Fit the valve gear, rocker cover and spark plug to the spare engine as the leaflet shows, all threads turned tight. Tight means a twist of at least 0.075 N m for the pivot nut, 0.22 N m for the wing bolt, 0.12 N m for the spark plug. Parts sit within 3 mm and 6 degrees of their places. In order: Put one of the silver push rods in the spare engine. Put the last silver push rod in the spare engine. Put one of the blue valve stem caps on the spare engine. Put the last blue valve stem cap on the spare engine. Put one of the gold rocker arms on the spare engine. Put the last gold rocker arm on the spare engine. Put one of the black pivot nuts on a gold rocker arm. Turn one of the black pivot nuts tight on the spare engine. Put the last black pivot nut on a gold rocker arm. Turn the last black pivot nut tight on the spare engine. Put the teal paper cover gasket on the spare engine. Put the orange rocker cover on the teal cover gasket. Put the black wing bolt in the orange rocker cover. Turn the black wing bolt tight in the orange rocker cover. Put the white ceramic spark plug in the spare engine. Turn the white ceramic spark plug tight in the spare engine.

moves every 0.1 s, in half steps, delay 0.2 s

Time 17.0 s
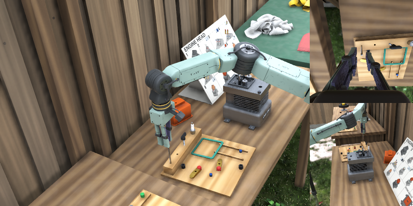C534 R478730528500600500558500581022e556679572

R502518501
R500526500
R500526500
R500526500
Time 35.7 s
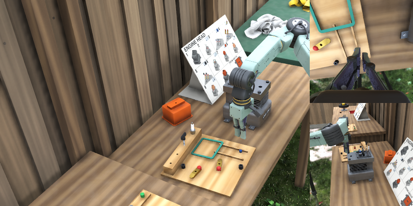C534 R549749547501600501570499571004e615678611

R492514493
hold
R500500500
hold
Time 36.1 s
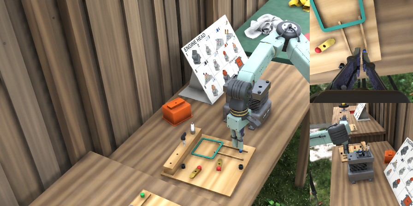C534 R546755542500600500571500570004e606680609

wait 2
R499514502
R501528503
R502530501
R500522500
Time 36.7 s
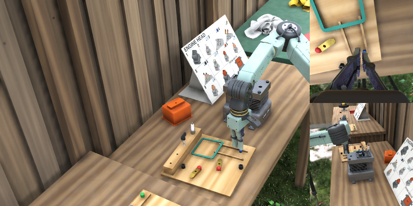C534 R546756542500600500571500570004e606681609

R500514500
R500510500
hold
hold
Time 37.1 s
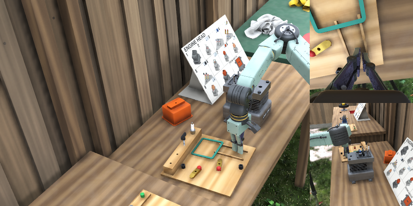C534 R547761543500600500571500570004e605683610

R504504495
R508504490
R511504487
R513504488
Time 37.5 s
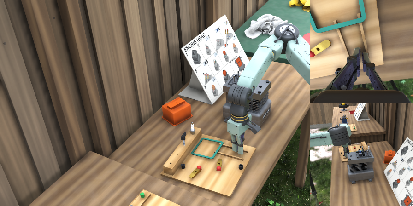C534 R547761542500600500571500570004e605683610

R514504486
R514504486
R512504485
R512504485
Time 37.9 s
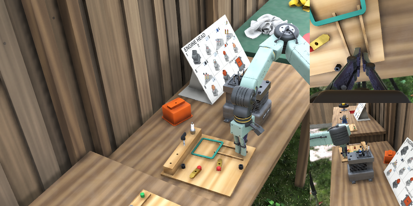C534 R549761540500600500571500570004e604682609

R512504485
R511504487
R507504492
hold
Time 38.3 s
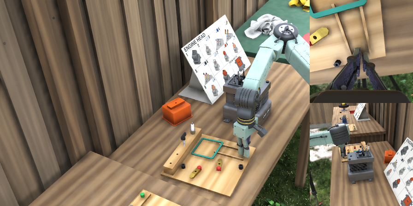C534 R552761537500600501571500570004e603682609

hold
hold
R501500498
R501498498
R500492500
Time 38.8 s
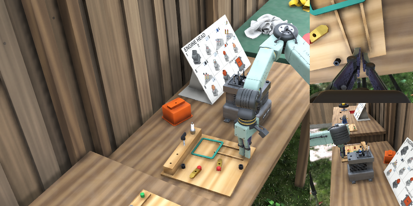C534 R552761536500600500571500570004e603682609

R500484500
R500476500
R500476500
R500484500
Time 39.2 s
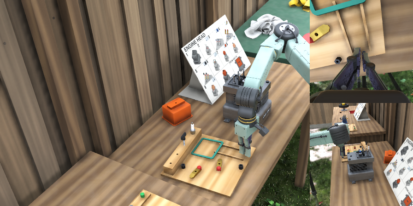C534 R552759536500600500571500570004e604681609

R500494500
hold
hold
R504500501500500500517
R508500501
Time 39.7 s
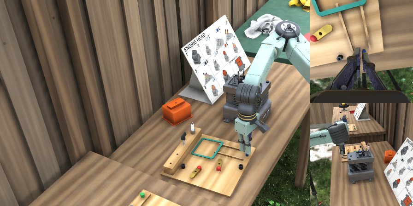C534 R552756536500600500571500570004e605680609

R512500502
R510500502
R506500500
hold
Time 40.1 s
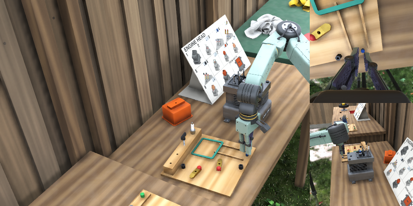C534 R554756536500600500571500570016e606680609

hold
hold
R500508500
R500516500
R500524500
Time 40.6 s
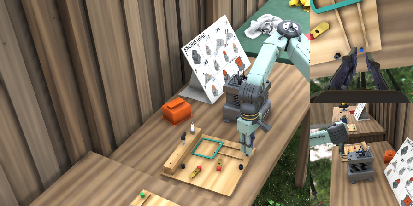C534 R555756536500600500571500570021e606680609

R502526501
R500524500
R500518500
hold
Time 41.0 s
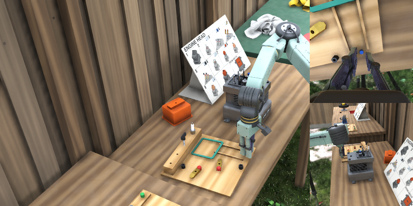C534 R555760537500600500571500570021e605681609

hold
R500500500
hold
R500500500500500500479
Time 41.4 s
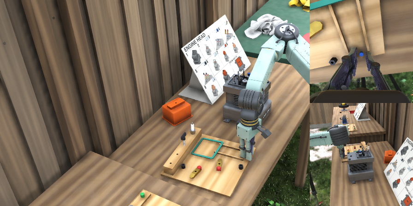C534 R555762537500600500571500570021e605683610

hold
hold
hold
hold
hold
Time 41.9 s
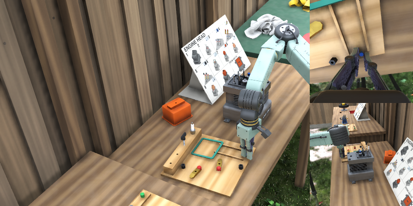C534 R555762537500600500571500570011e605683610

R500498500
R501488503
R502474507
R504454523500498500500
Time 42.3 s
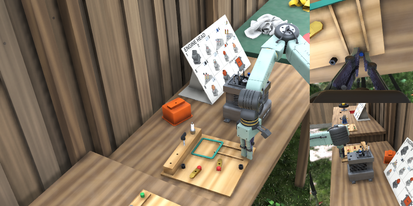C534 R555762537500600500571500570010e605682610

R507436543500496500500
R510424564500496500500
R512420580501494498500
R513422589501494498500
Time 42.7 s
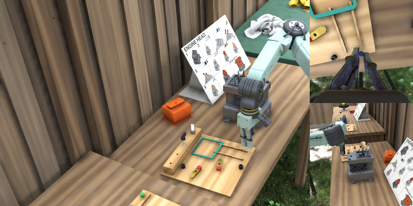C534 R556752543499600500570501572010e612679610

R513424593501492498500
R515428594501492498500
R515432594501492498500
R516436598500494500500
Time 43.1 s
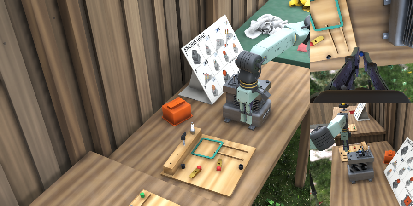C534 R558735561500600500566501575010e631678612

R517436601500494500500
R515442600503492499500
R514444602503492499500e533494491
R513456593503492499500e532474484
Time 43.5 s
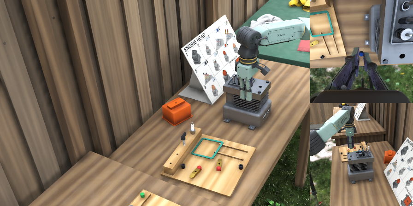C534 R562722581499600499563501578010e644680611

R513466582502494501500e528470483
R511486556502496501500e517484489
R505502536
hold
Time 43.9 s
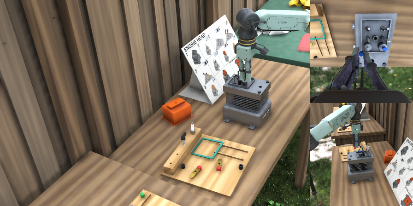C534 R565713599500600499559501581010e651676608

R500504504
hold
R500500500
hold
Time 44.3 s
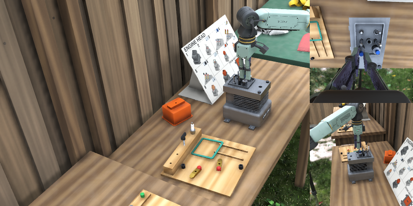C534 R565714602500600500558500581010e652676608

R500504500
R500510500
R500512500
R500510500
R500508500
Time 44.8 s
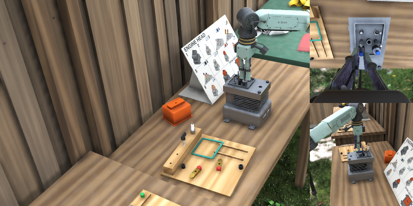C534 R565715602500600500558500581010e653677608

R500506500
R500504500
hold
hold
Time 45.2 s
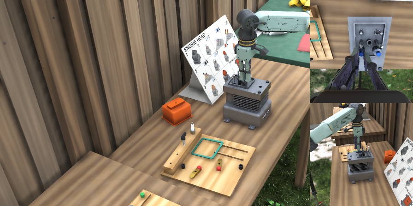C534 R565717602500600500558500581010e653678608

R500502500500498500512
hold
hold
hold
hold
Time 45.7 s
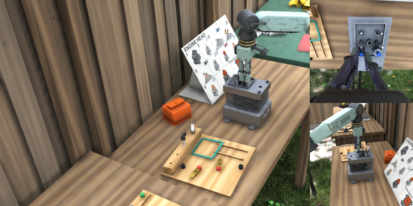C534 R565717602499600500557500582018e653678608

hold
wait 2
R500484500500502500506
R497470497
R488466482500510500500
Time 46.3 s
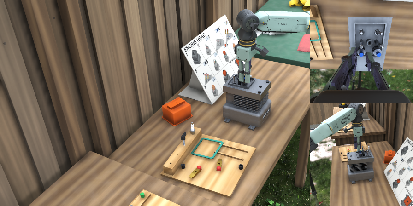C534 R565717602500600500558500582022e653678608

R473474464499520497500
R454492441501534498500
R437512420500546500500
R430532409500554500500e424480503
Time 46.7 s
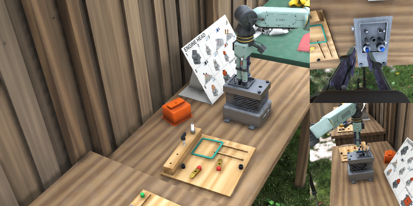C534 R561711597500600500566500575028e649673608

R426542403499558502500e403510512
R424550402499558502500e394522513
R426552403499556502500e389530509
R427554405499556502500e390520496
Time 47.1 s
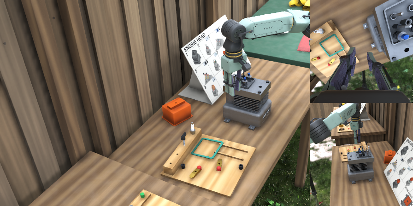C534 R547717578500600500589499545028e633669608

R428558404497556501500e388522489
R428558408499556502500e389526483
R428560408499554502500
R427564405499554502500
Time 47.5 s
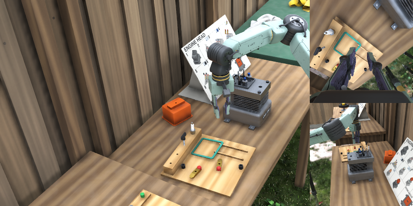C534 R532729558501600500600499507028e610673608

R428562408499554502500
R427562407499556502500
R430562411499554502500
R437558420499548502500
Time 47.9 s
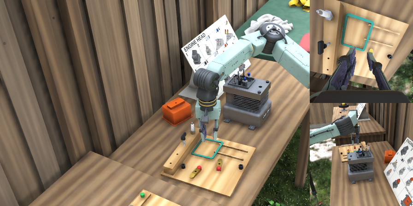C534 R517742539501600500595499468028e587676600

R444552429499542502500
R458538447499532502500
R474524468499520504500
R488512487499510504500
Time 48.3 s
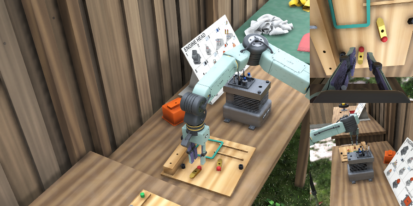C534 R504753522501600500579499439028e568679587

hold
R500500500500500500500
hold
hold
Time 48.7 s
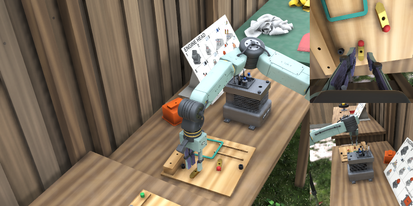C534 R502756520500600500575500434028e565681584

R499508502
R499518502
R499524502500498500500
R499526502
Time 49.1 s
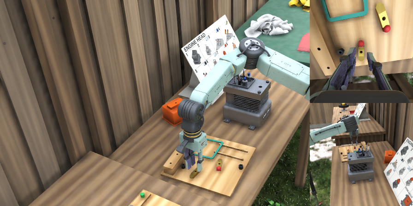C534 R502757520500600500575500434028e564681584

R500524500
R500518500
R500512500
hold
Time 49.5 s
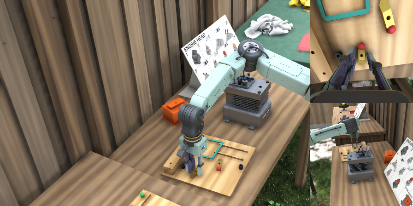C534 R502761520500600500576500435028e564684584

hold
hold
R500498500500500500472
hold
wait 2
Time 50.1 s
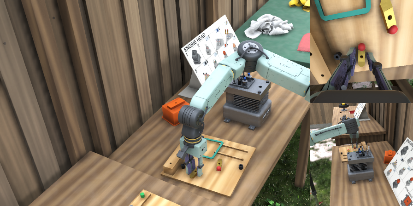C534 R502762520500600500576500435028e563684584

hold
hold
hold
hold
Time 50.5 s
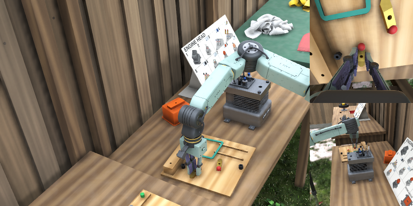C534 R502762520500600500576500435017e564684584

R501494503
R504480506500498500500
R514460518500490500500
R527442541500480500500
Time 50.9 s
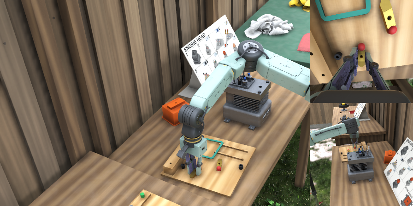C534 R502762520500600500576500435016e564684584

R541430561500470500500
R550426577500462500500
R557428584501456498500
R560430590501454498500
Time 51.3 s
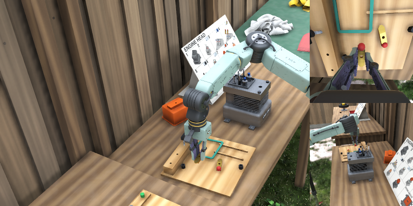C534 R508749530499600500585500448016e572679590

R562434590501454498500
R562436595501454498500
R562438595501452498500
R562440595501452498500
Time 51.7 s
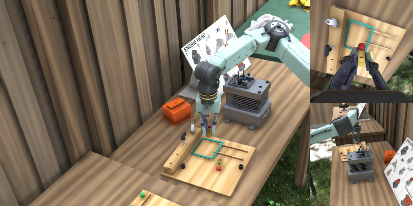C534 R521735548499600500598501478016e591674601

R562442595501452498500
R563444597501450498500
R565446598501450498500
R565448598501450498500
